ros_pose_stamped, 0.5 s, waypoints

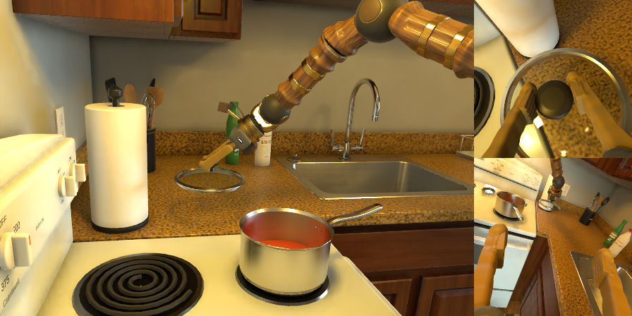R 335 -127 291, 18 98 -7, 98 -17 14, 100. L 505 653 160, 21 72 -67, 96 -27 1, 35. Camera -371 763 407, 95 -20 -26, -19 -98 4
right_pose: {position: {x: 0.3352, y: -0.1268, z: 0.2913}, orientation: {x: -0.526, y: -0.507, z: -0.554, w: 0.399}}
right_gripper: {position: 0.1000}
left_pose: {position: {x: 0.5051, y: 0.6525, z: 0.1604}, orientation: {x: -0.727, y: -0.553, z: -0.327, w: 0.244}}
left_gripper: {position: 0.0346}

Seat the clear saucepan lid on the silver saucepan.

right_pose: {position: {x: 0.3355, y: -0.1272, z: 0.2911}, orientation: {x: -0.526, y: -0.506, z: -0.554, w: 0.400}}
left_pose: {position: {x: 0.3293, y: 0.5775, z: 0.1949}, orientation: {x: -0.587, y: -0.701, z: -0.260, w: 0.311}}
left_gripper: {position: 0.0248}
